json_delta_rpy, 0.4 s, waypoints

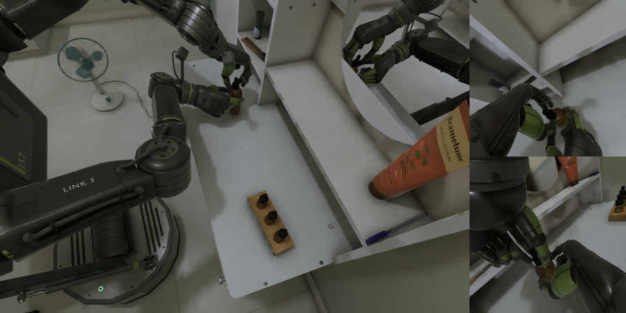R 596 106 71, 79 38 -48, 44 -90 1, 21, tips 16 24 123, 15 75 125, 7 44 63, -10 43 56, -22 41 51. L 600 106 116, 0 0 -100, -98 -21 0, 27, tips 15 -26 124, 24 -68 126, 6 -67 125, -10 -40 66, -22 -39 60. Base. Camera 377 -387 594, 22 46 -86, 93 -37 4

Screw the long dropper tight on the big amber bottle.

{"right": {"position": {"x": 0.2, "y": -0.8, "z": 0.0}, "grip": 0.06, "thumb": {"thumb_x": 4.4, "thumb_y": 41.2, "thumb_z": -18.1}, "index": {"index_x": 7.8, "index_y": -49.8, "index_z": -23.9}, "middle": {"middle_x": 0.0, "middle_y": 0.0, "middle_z": -0.1}, "ring": {"ring_x": -0.3, "ring_y": -0.5, "ring_z": 0.0}, "little": {"little_x": 0.4, "little_y": 0.0, "little_z": 0.1}}, "left": {"position": {"x": -0.7, "y": -0.9, "z": 0.0}, "rotation": {"roll": 0.4, "pitch": -0.3, "yaw": 33.0}, "grip": 0.18, "thumb": {"thumb_x": 0.0, "thumb_y": -3.0, "thumb_z": 0.0}, "index": {"index_x": -1.0, "index_y": 7.0, "index_z": -1.0}, "middle": {"middle_x": 0.0, "middle_y": 5.0, "middle_z": 0.0}, "little": {"little_x": 0.1, "little_y": 0.0, "little_z": 0.1}}, "base": {"forward": 0.0, "left": -0.1, "turn_left": 0.0}}
